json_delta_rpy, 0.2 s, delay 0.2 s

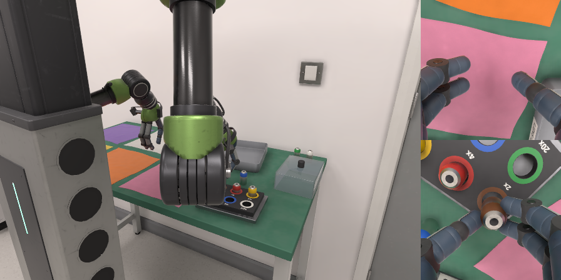R 307 -144 74, 0 0 -100, -81 59 0, 14, tips 0 -15 145, 12 17 147, -12 14 146. L 320 159 111, 0 0 -100, 98 17 0, 39, tips 0 29 145, 12 -27 146, -12 -28 146. Base. Camera -339 -539 469, 78 53 -35, 56 -83 0

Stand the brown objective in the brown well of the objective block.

{"right": {"position": {"x": 0.3, "y": 1.0, "z": -3.4}, "grip": 0.00}, "left": {"grip": 0.32}}
